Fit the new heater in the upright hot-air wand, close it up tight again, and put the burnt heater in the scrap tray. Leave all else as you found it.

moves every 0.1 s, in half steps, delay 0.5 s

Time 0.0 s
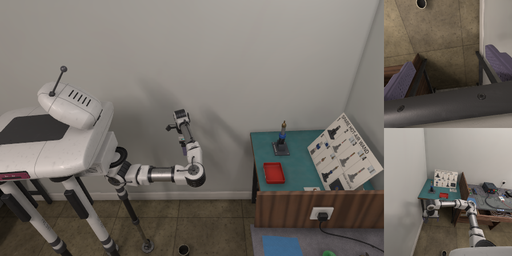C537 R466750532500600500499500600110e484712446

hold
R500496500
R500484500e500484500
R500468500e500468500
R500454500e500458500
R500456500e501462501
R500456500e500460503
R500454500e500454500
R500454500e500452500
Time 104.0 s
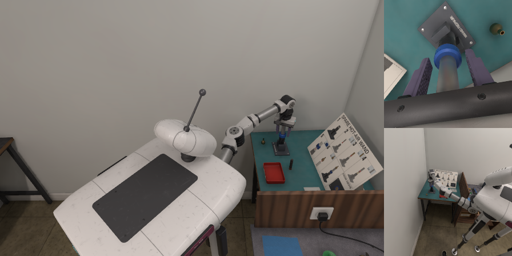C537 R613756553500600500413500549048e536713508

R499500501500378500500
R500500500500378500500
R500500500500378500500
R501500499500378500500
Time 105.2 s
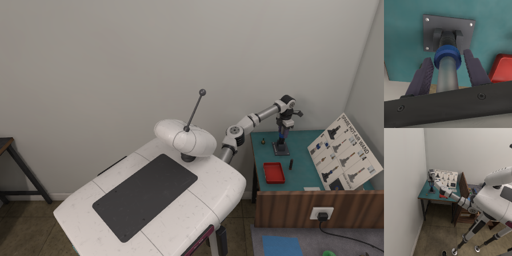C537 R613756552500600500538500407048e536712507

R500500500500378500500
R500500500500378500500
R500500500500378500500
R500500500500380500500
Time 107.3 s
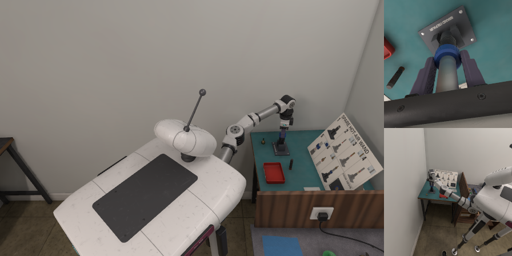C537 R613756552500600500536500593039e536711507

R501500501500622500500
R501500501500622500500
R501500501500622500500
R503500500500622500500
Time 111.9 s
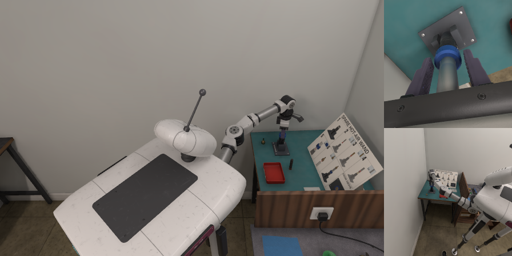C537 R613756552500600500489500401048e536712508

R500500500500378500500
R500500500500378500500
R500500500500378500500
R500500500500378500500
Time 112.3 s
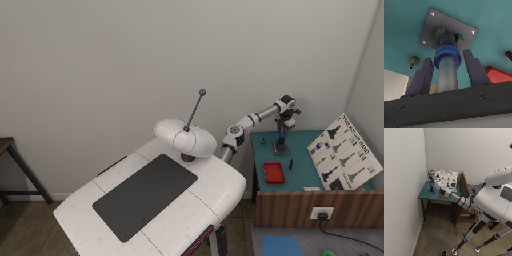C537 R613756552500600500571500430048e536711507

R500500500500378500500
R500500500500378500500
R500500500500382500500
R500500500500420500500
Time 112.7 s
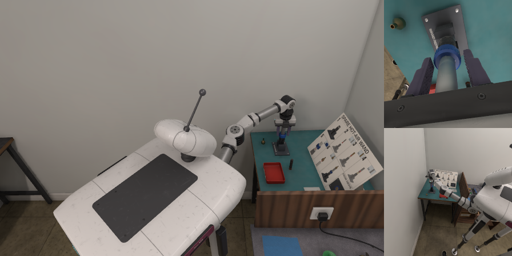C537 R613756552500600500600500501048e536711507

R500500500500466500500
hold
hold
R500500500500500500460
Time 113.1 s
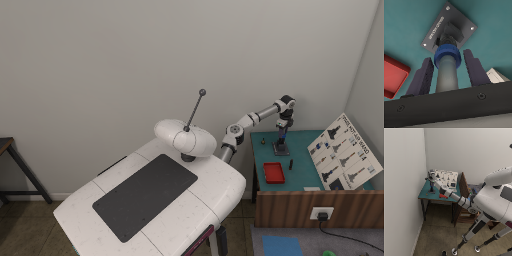C537 R613756552500600500553500585048e536709507

R500500500500500500460
R500500500500500500460
hold
R499500499499500501460
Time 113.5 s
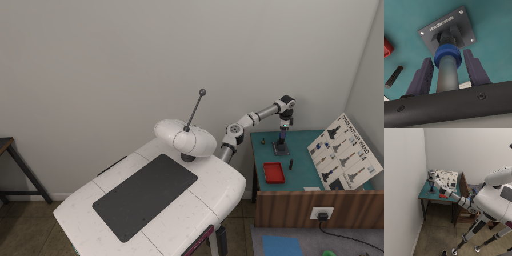C537 R613756552500600500530500596048e536709507

hold
R499500499500504500500
R499500499500542500500
R499500499500588500500
R499500499500614500500
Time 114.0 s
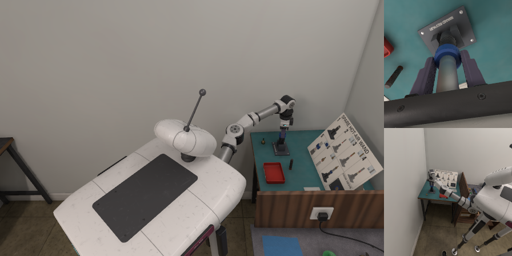C537 R613756552500600500529500596039e536709507

R500500500500622500500
R500500500500624500500
R500500500500622500500
R500500500500622500500
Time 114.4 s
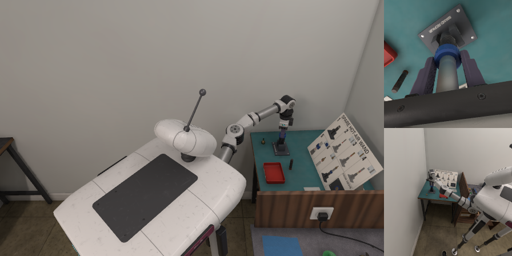C537 R613756552500600500557500582039e536710507

R500500500500622500500
R501500501500622500500
R501500501500622500500
R503500500500622500500
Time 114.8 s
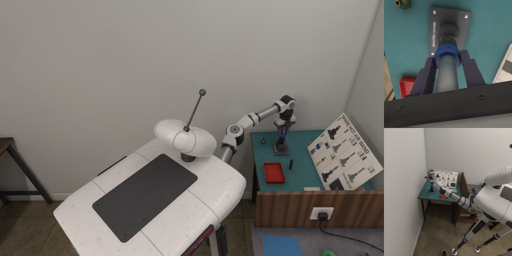C537 R613756552500600500598500518039e536710507

R503500500501622499500
R503500500501622499500
R503500500500622500500
R504500498500622500500
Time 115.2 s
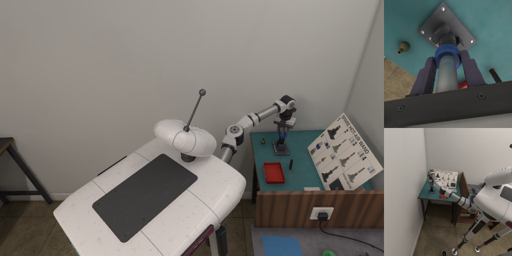C537 R613756552500600500575500434039e536711507

R504500498500622500500
R504500498499622499500
R503500497499624499500
R503500497499624499500
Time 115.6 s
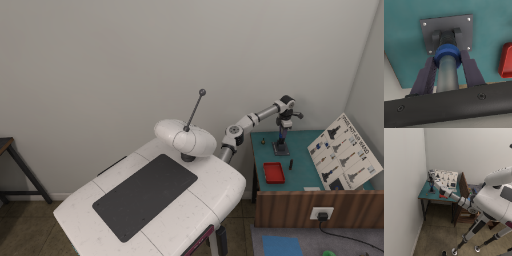C537 R613756553500600500496500400039e536711508

R503500497500622500500
R503498497500622500500
R503498497499620499500
R501498496499582499500
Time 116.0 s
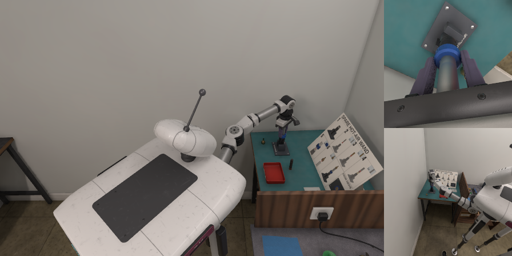C537 R613756553500600500413500450039e536712508

R500498497500534500500
hold
hold
R500498497499500501514
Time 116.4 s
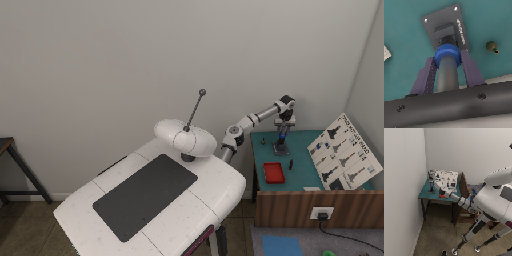C537 R613757553500600500407500536039e536713508

R500498497499500501509
hold
hold
R501500499500496500500
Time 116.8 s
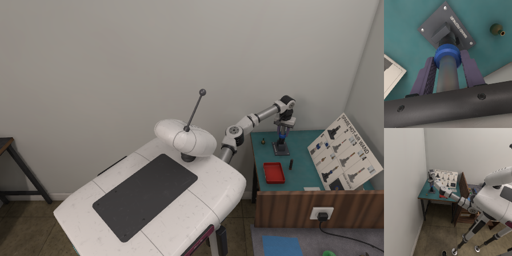C537 R613757553500600501413500550039e536713508

R500500500500458500500
R500500500500412500500
R499500501500386500500
R500500500500378500500
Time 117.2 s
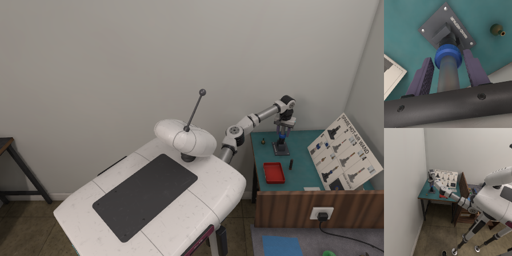C537 R613756552500600500414500551048e536713508

R500500500500378500500
R500500500500378500500
R500502500500378500500
R500500500500378500500
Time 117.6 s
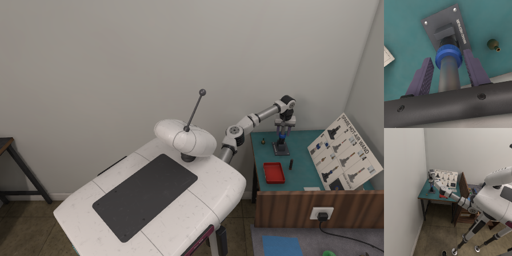C537 R613756552500600500400500500048e536712508

R500500500500378500500
R500500500501378499500
R500500500500378500500
R500500500500378500500
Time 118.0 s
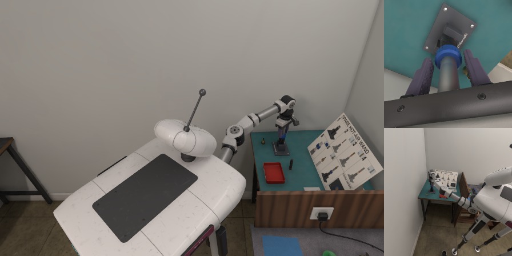C537 R613756552500600500438500421048e536712507

R501500499500378500500
R500500500500378500500
R499498501500378500500e497502500
R500500500500378500500
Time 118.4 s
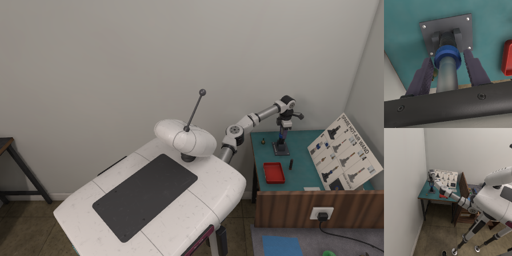C537 R613756553500600500523500403048e536711507

R500500500500378500500
R500500500500378500500
R500500500500378500500
R500500500500378500500
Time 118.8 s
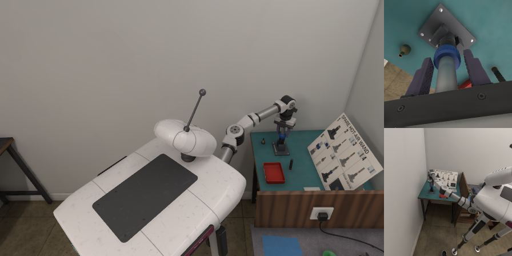C537 R613756552500600500590500457048e536711507

R500500500500378500500
R500500500499382501500
R500500500499420501500
R501500499500466500500
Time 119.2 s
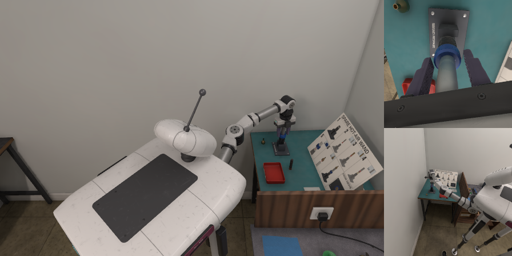C537 R613756552500600500590500544048e536710507

hold
hold
R500500500500500500460
R500500500500500500460
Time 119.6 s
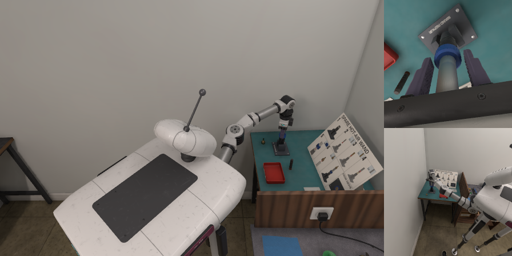C537 R613756552500600500536500593048e536710507

R500500500500500500460
hold
R499500499500500500490
R499500499500500500490
R499500499500504500490
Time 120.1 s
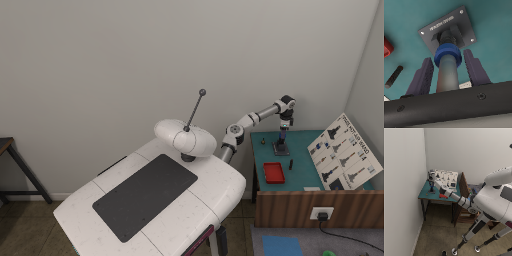C537 R613756552500600500529500596048e536710507

R499500499500538500500
R499500499500584500500
R499500499500610500500
R500500500500616500500
R499500501500614500500
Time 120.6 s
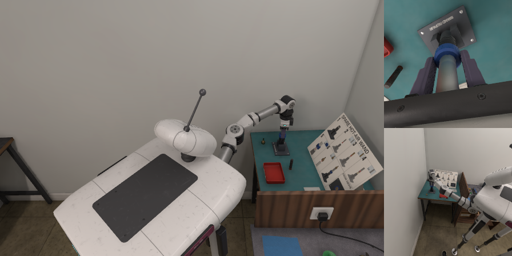C537 R613756552500600500530500596039e536710507

R499500501500614500500
R499500501500614500500
R501500501500616500500
R501500501500616500500
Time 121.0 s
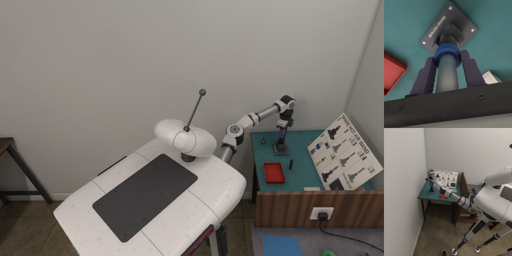C537 R613756552500600500579500561039e536710507

R501500501501614499500
R503500503501614499500
R504500501501616499500
R504500501501616499500
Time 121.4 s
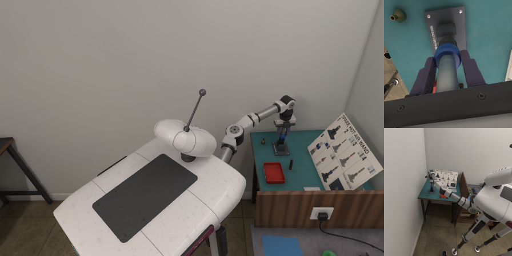C537 R613756552500600500600500493039e536711508

R504500501501614499500
R503500500501614499500
R504500498500616500500
R504500498500616500500
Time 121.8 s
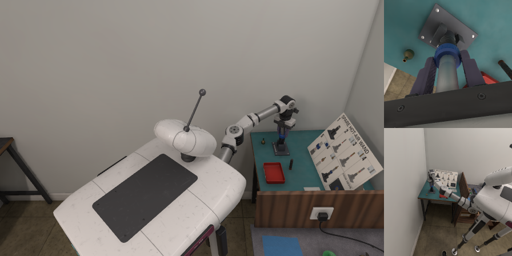C537 R613757552499600500552500415039e536711508

R504500498499614499500
R504500498499596499500
R503500497499574499500
R503500497499554499500
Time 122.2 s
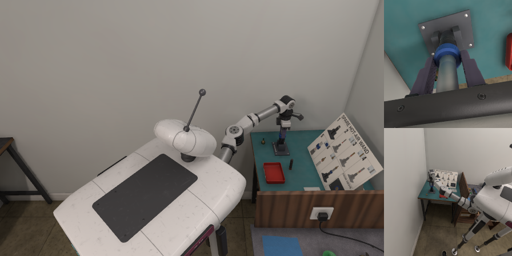C537 R613757553500600500481500402039e535712508

R503500497500544500500
R503500497500538500500
R501500496499534499500
R503500497499534499500
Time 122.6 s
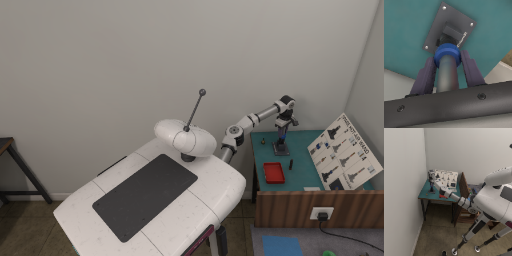C537 R613757553500600500417500445039e536712508

R501500499500534500500
R501500499500528500500
R501500499500518500500
R500500500500514500500
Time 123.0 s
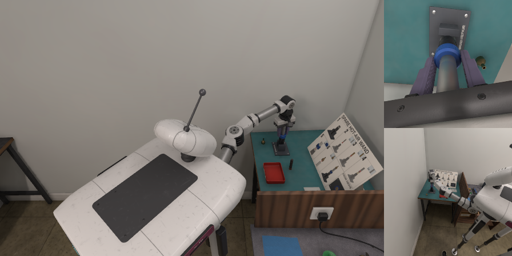C537 R613757553500600501403500476039e536712508

R500500500500498500500
hold
hold
hold
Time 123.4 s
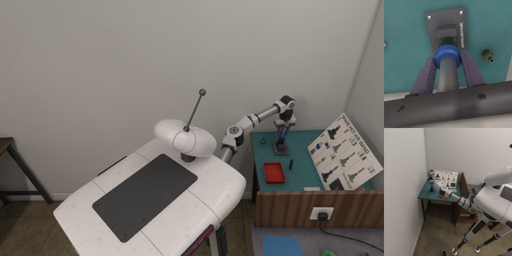C537 R613757552500600500400500499039e536713508

hold
R500500500500498500517
hold
hold
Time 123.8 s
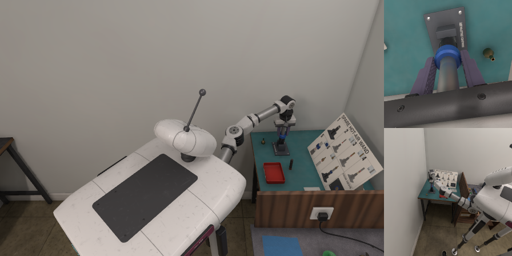C537 R613757552500600500400500500039e536713508

hold
hold
hold
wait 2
R500498500
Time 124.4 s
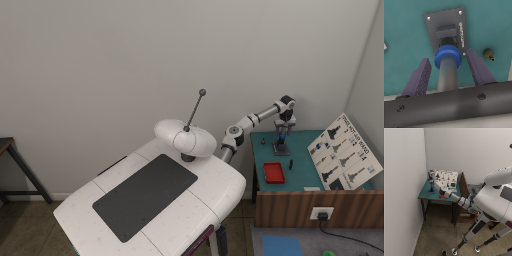C537 R613757552500600500400500500056e536713508

R500490500e500490500
R500476500e500476500
R500462500e500462500
R500450500e501454499
R500444500e503450497
R500452500e501454499
R500460500e500460500
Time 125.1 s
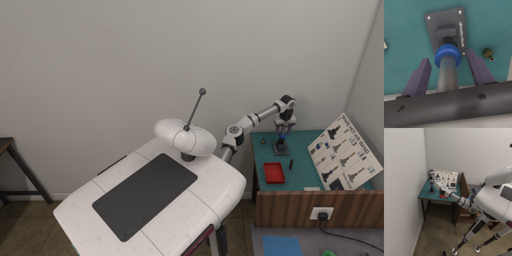C537 R613754552500600500400500499056e536710508

R500462500e500462500
R500462500e500462500
R500462500e500462500
R500464500e500462500
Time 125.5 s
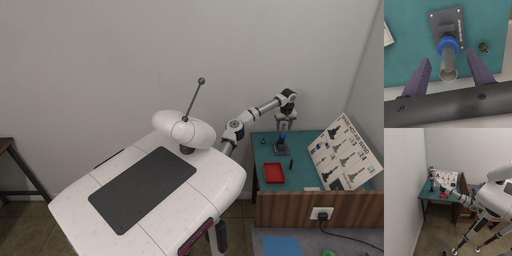C537 R613743552500600500400500499056e536700507

R500470500e499466501
R500480500e497474503
Re497488503
hold
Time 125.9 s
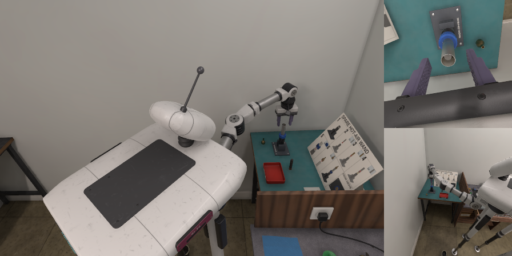C537 R613736552500600500400500499056e536694507

hold
hold
hold
R487500510500476500500
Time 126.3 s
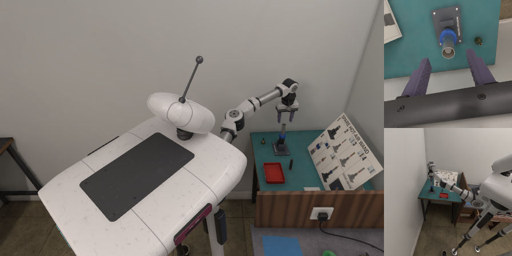C537 R613730552500600500400500499056e536687508

R474504519500448500500
R458506529500424500500
R450506535500406500500
R446506539500398500500
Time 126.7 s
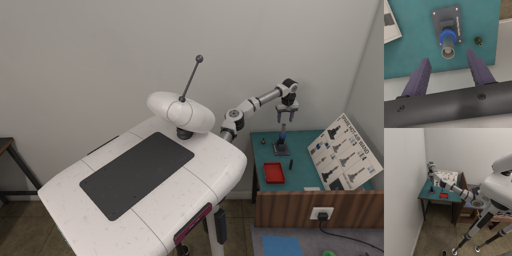C537 R613731552500600500400500499056e536687508

R446508539500396500500
R448516539500394500500
R451528536500394500500
R460552531500396500500
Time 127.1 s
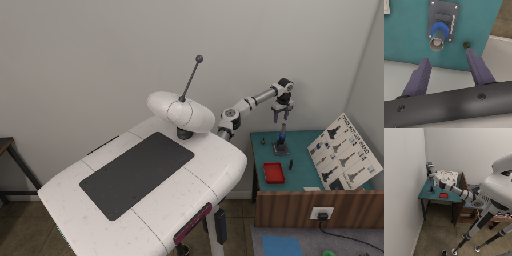C537 R605732558500600500414500450056e529687511

R471576525500400500500
R483594514500412500500
R492602506500424500500
R494604500500432500500
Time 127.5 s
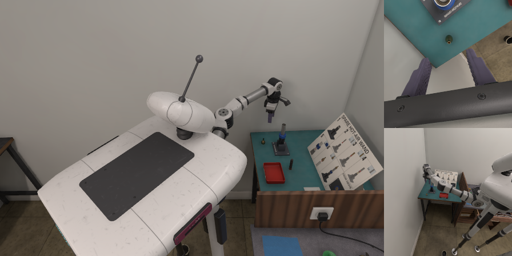C537 R594735566500600500473500404056e521688514

R497600500501438499500
R500584500501448499500
R503564500500460500500
R501534501500478500500
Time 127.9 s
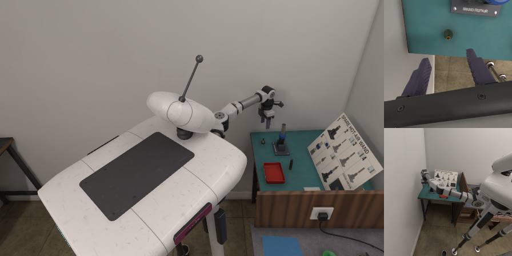C537 R590754569500600500538500407056e517696516

hold
hold
hold
R501526499
